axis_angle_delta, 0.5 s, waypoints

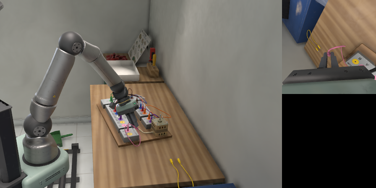R 450 -211 1029, 2 -54 -84, -13 83 -54, 11. Base. Camera -536 -977 1805, 72 54 -43, 62 -79 5

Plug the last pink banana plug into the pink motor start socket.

position: 2.2 3.5 2.5; rotation: -0.05 0.31 0.95 40.6; gripper: 0.0
